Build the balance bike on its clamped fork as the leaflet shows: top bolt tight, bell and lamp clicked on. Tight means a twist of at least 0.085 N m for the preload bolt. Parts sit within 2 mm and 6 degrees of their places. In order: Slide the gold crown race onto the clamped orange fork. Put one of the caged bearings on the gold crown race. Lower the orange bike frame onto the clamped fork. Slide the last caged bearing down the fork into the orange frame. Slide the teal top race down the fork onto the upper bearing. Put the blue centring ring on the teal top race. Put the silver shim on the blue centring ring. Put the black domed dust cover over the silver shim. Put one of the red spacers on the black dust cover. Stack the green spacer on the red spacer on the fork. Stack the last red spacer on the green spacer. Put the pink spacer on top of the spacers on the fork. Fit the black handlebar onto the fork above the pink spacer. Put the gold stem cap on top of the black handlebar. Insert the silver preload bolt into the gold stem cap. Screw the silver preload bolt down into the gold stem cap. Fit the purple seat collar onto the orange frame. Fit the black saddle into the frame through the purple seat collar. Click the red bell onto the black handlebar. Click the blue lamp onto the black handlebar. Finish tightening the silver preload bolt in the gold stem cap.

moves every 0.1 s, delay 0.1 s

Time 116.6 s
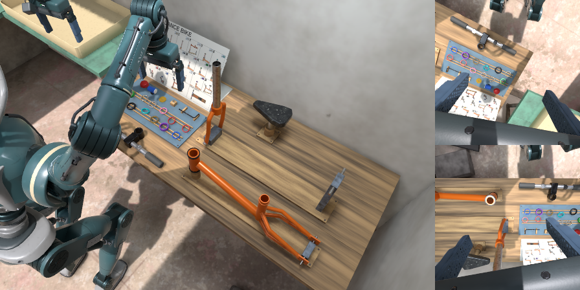C555 R458650415501600500409500541110e433626351 L376650466499600500409499542110e311625442

hold
R500498500 L500498500
R500493500e500493500 L500493500e500493500
R500486500e500485499 L500486500e499485500
R500480500e500480500 L500480500e500480500
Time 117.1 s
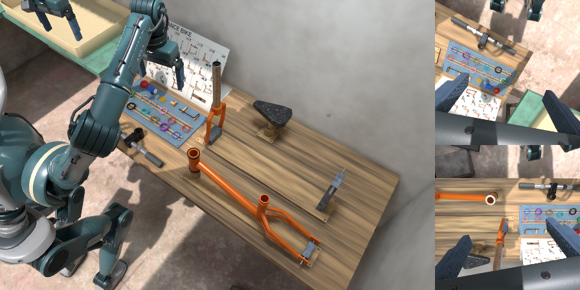C555 R458648415501600500409500541110e433625351 L376647466499600500409499542110e312624442

R500475500e499478502 L500476500e503480500
R500475500e499478502 L500475500e504481499
R500478500e500479501 L500478500e502480500
R500480500e500480500 L500480500e500480500
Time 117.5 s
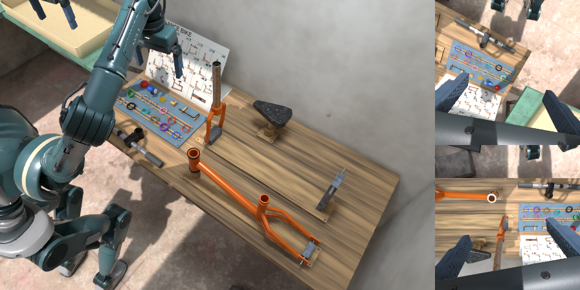C555 R457637415501600500409500541110e433616351 L376637466499600500409499542110e312615442

R500480500e500480500 L500480500e500480500
R500481500e500480500 L500480500e500480500
R500481500e501480499 L500481500e499480500
R500480500e500480500 L500481500e499479500
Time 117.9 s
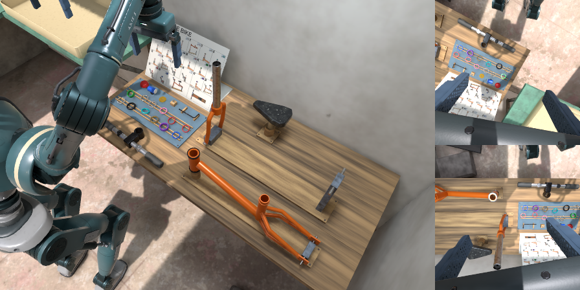C555 R457628415501600500409500541110e433607352 L376628466499600500409499542110e313606442

R500480500e500480500 L500480500e500480500
R500481500e500480500 L500481500e500480500
R500481500e501480499 L500481500e500480501
R500484500e501481498 L500484500e497479501
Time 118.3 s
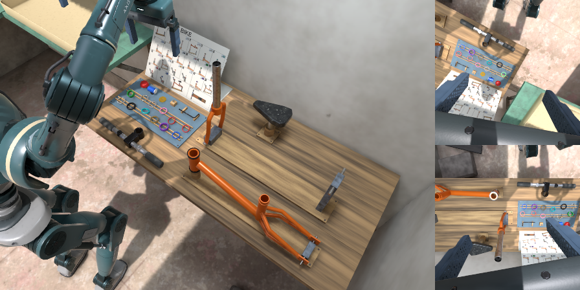C555 R457621415501600500409500541110e433598352 L376620466499600500409499542110e312597442

R500490500e502485497 L500490500e496482501
L500496500
hold
hold
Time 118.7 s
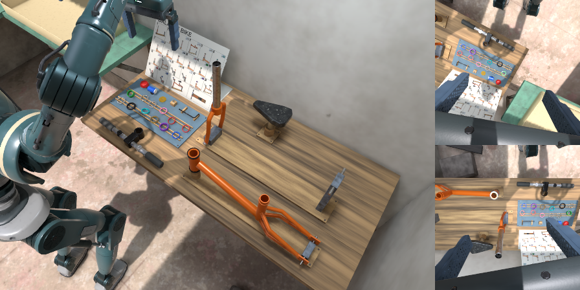C555 R457616415501600500409500541110e433592351 L376616466499600500409499542110e311590442

hold
hold
B501498499
B502495497
B504490495
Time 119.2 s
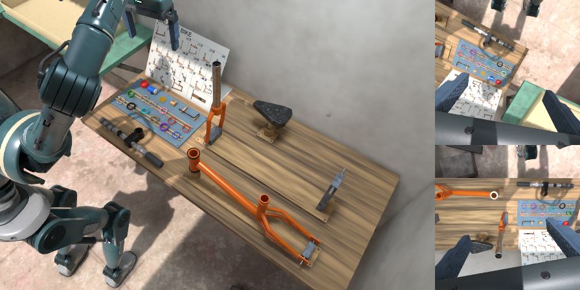C555 R457616415501600501409500541110e433592351 L376616466499600500409499542110e312590442

B507485492
B509480489
B511477487
B512474485
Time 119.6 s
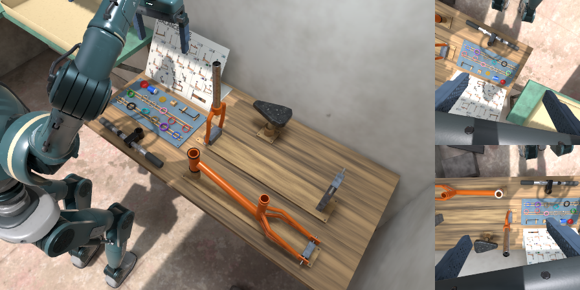C555 R465616412501600500410501543110e440592348 L385616465499600500410499544110e320590443

B513470484
B515467482
B516465481
B516464480
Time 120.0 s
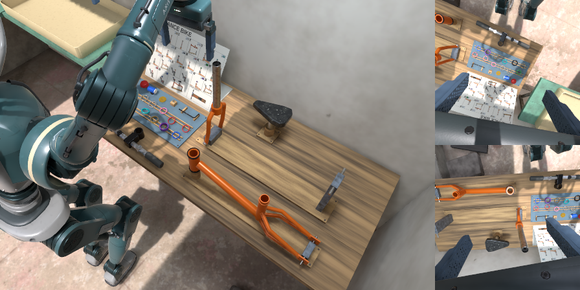C555 R481616405501600500412501548110e452592343 L403616462499600500413499548110e338590443

B516464480
B516463480
B516463480
B515465480
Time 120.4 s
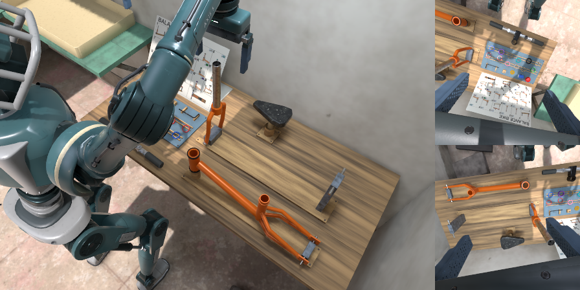C555 R501616395501600500415500553110e468592335 L427616457499600500416499554110e360590442

B515467481
B514469483
B513472485
B511475486
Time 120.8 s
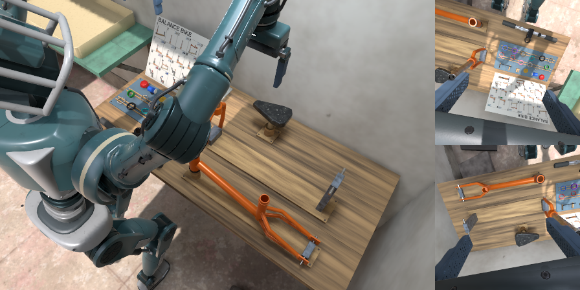C555 R518616385501600500419500558110e482592326 L448616451499600500419499559110e380590440

B510478488
B508483490
B506487493
B503492496
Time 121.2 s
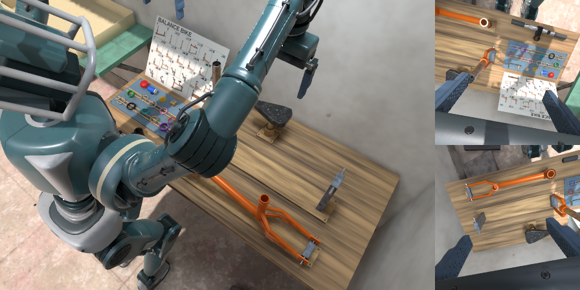C555 R530616377501600500421500561110e491592321 L462616446499600500421499562110e393590438

hold
hold
hold
hold
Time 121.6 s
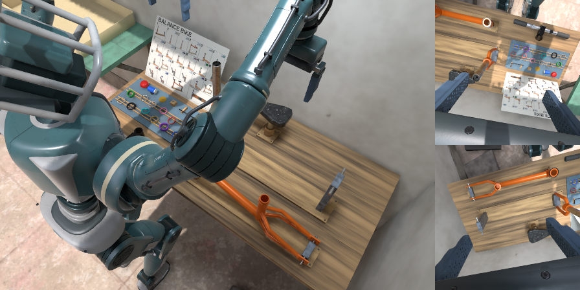C555 R532616376501600500421500562110e493592319 L464616445499600500422499562110e396590437

hold
hold
hold
hold
L501500501
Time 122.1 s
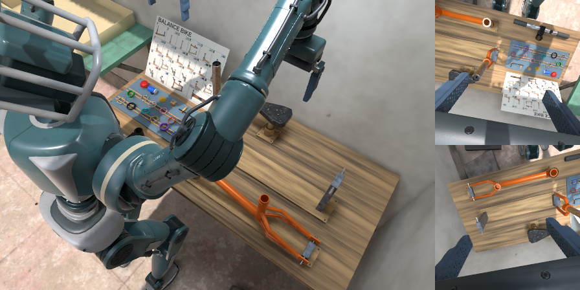C555 R531616376501600500421500562110e493592319 L464616445499600500422499562110e396590437

L501501503501500499500
L502501506503501498500
L504501509504501497500
L506501512505502496500
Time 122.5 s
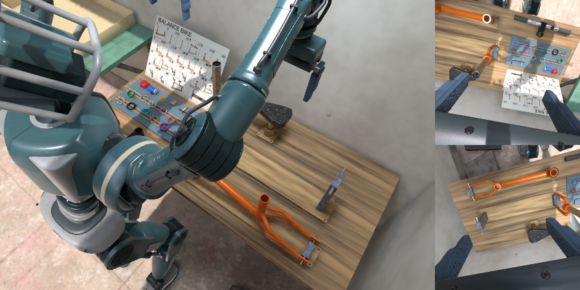C555 R531616376501600500421500562110e493592319 L465616447501600503422499563110e395590437

L507501516507502495500e496501507
L508501520508503494500e494501509
L510500523510504493500e494501508
L512498525512505492500e493500508
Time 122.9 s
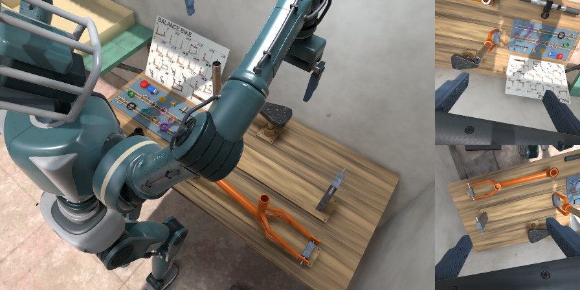C555 R531616376501600500421500562110e493592319 L468616455510599513425499566110e394591440

L513496527514506491500e492500509
L514493529516507490500e490501510
L515490531517508489500e490502511
L516486531519510489500e489502511
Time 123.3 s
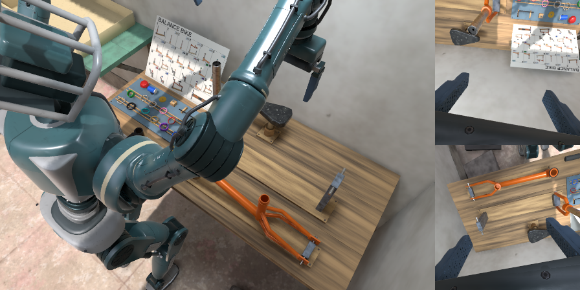C555 R531616376501600500421500562110e493592319 L475614467526591532431494572110e391591444

L518481530522512489500e489502512
L519476527524513489500e489502512
L520472523525515489500e488503513
L521467518527517489500e488504513
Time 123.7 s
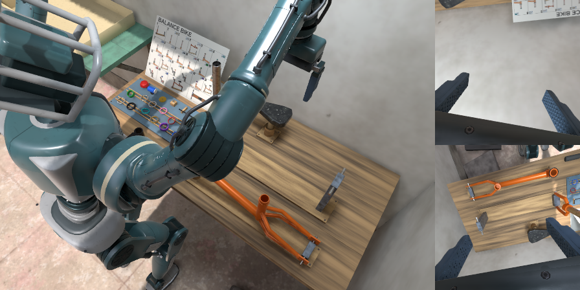C555 R531616376501600500421500562110e493592319 L482607478545574550442482579110e386592449

L522463512529518489500e488505513
L522461503531519489500e489506514
L522460492534521490500e489507514
L522460480536523491500e491508514
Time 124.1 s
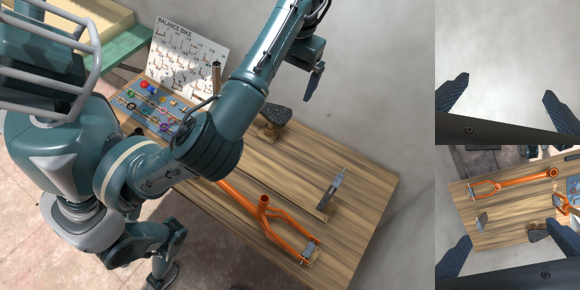C555 R531616376501600500421500562110e493592319 L493589482574534558461451578110e382594455

L520463469538524491500e492509514
L516466457539526491500e493510514
L511472447541527492500e494512515
L504478440542527491500
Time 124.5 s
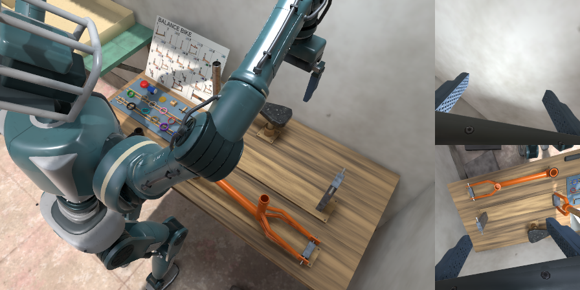C555 R531616376501600500421500562110e493592319 L500575469593498538476420555110e378598461

L495485436542527490500
L484493437541527490500
L474501443540526489500
L467508453539523489500
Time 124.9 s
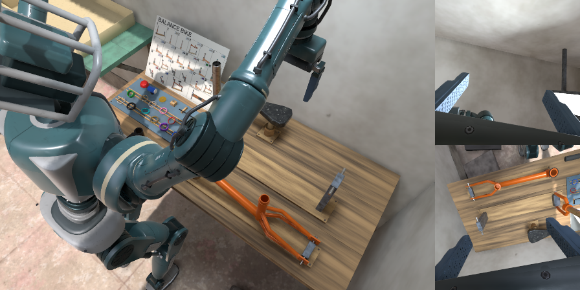C555 R531616376501600500421500562110e493592319 L496568439595474481473404500110e375604468

L462515464537521490500e486520517
L459522474535519491500e485522517
L458530485534517493500e483522516
L459535495533515494500e482521514
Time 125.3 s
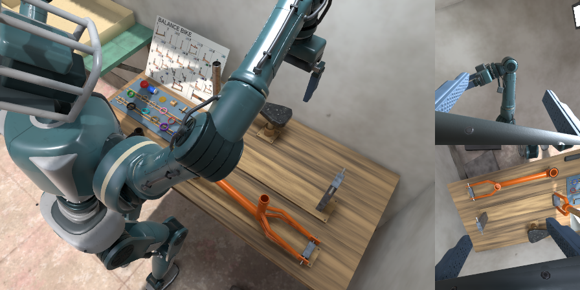C555 R531616376501600500421500562110e493592319 L478576424578482441453421461110e369613476

L461541503532513496500e481521512
L463545510531511498500e481522511
L464547516530509500500e481520509
L466548522529507502500e481519507
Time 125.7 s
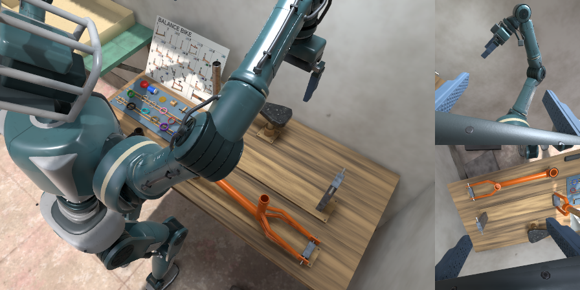C555 R531616376501600500421500562110e493592319 L461594426565511425439450439110e361622481

L468548526527505503500e482517505
L470548528526504505500e483516504
L471545530524504507500e485515503
L471541532522503508500e484512501
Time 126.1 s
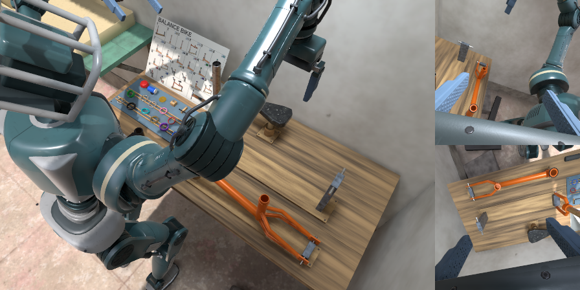C555 R531616376501600500421500562110e493592319 L447615438559543432435475428110e352630484

L471538533521501508500e485513501
L472534531519500508500e486511500
L474530529517500509500e487508499
L475526527515500509500e490507499
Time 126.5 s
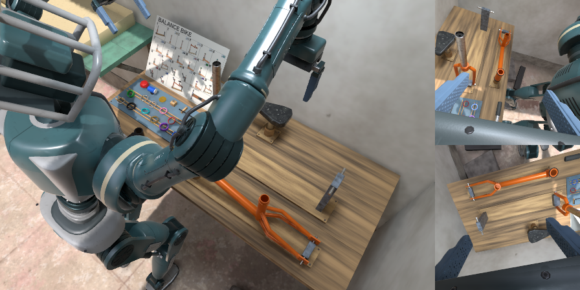C555 R531616376501600500421500562110e493592319 L435631453552568448436491424110e345636484

L476522525513500508500e490507499
L478519522510499508500e492506499
L482515518508499507500e493505499
L485511515507499506500e494504499
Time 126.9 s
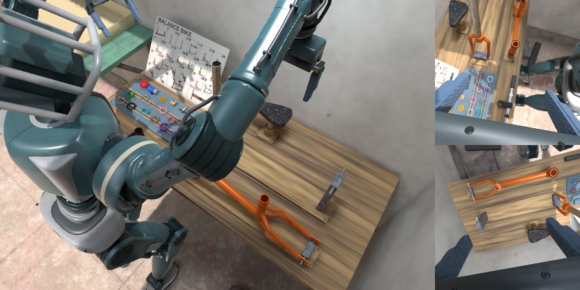C555 R531616376501600500421500562110e493592319 L425640463544582462437497422110e340639484

L488508511506499504500e497505500
L492506507504499503500e498503500
L496503504
hold
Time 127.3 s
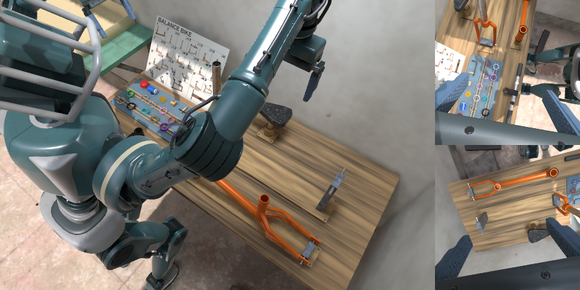C555 R531616376501600500421500562110e493592319 L421644468540586469439500421110e338641484

hold
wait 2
R500502499499500500500
R501504498498499499500
R502506497497498498500
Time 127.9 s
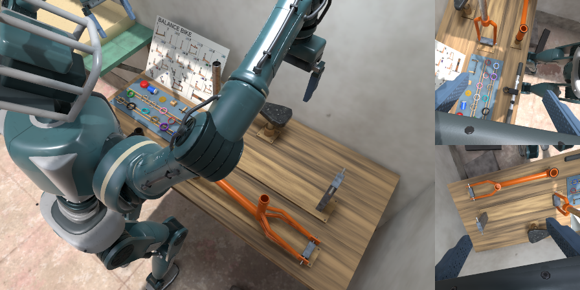C555 R531616376501600500421501562110e493592319 L421644468540586469439500421110e338641484

R502508496496497497500
R502511494494496497500
R503513493493495496500e504504496
R504514492492494495500e505505495
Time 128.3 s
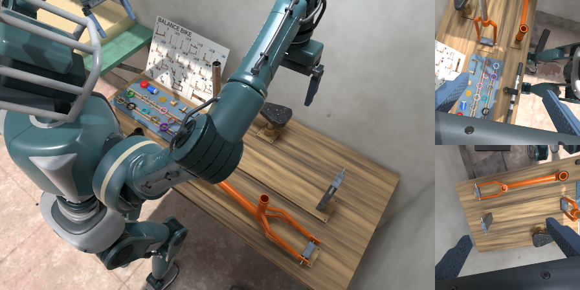C555 R532619374504600495419507559110e493593318 L421644468540586469439500421110e338641484

R505514491491493494500e503505495
R506514490491493492500e502504494
R508514490490492490500e502504492
R510512489490490488500e501504491
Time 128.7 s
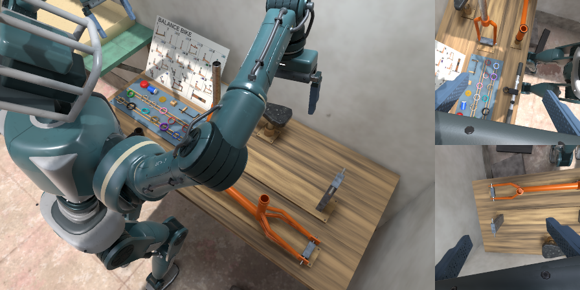C555 R534626370515597481415523548110e494595316 L421644468540586469439500421110e338641484

R513507489491489485500e499504489
R516500490491488481500e497504488
R519492492493488479500
R521485494494488477500
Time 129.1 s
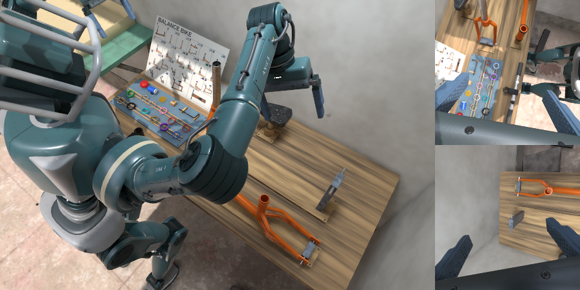C555 R540629365541587471417548528110e494596311 L421644468540586469439500421110e338641484

R521477495495488474500
R519468497496487472500
R517459498496487470500
R514452499497487469500e486503480
